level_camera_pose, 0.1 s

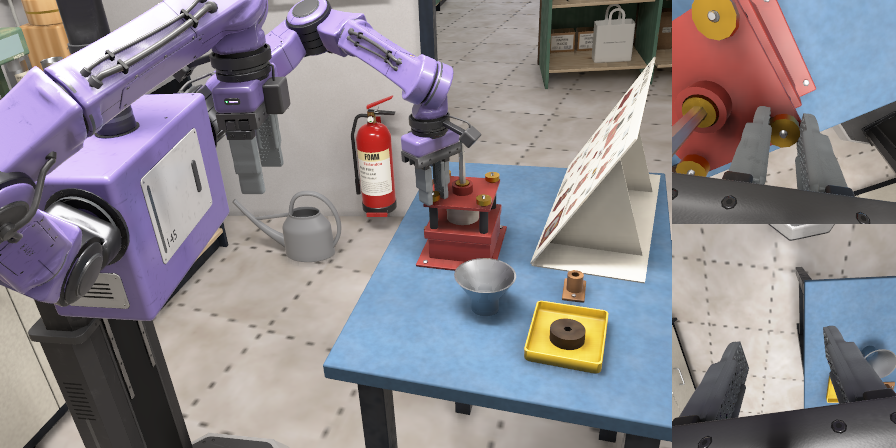R -131 343 750, 0 100 0, 22 0 98, 66. L 114 570 1069, 1 100 0, -85 1 -53, 25. Base. Camera 710, -6 50 87, 99 11 0
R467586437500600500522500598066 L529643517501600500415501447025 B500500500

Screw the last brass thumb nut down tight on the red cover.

R467586438500600500522500598066 L528642517501600499415501447000
